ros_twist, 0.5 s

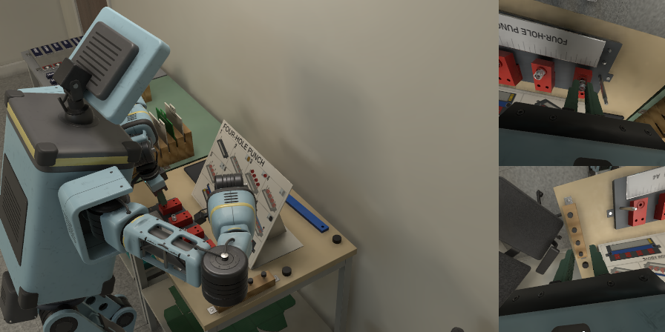R 338 -297 182, 0 0 -100, 1 100 0, 30. L 299 118 79, 20 0 -98, 1 100 0, 13. Base. Camera -168 -1279 1280, 40 69 -60, 85 -53 -4

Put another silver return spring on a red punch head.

right_twist: {linear: {x: 0.000, y: 0.000, z: 0.000}, angular: {x: 0.00, y: 0.00, z: 0.00}}
right_gripper: {position: 0.030}
left_twist: {linear: {x: 0.000, y: 0.000, z: -0.020}, angular: {x: 0.00, y: 0.00, z: 0.00}}
left_gripper: {position: 0.000}
cmd_vel: {linear: {x: 0.000, y: 0.000}, angular: {z: 0.000}}
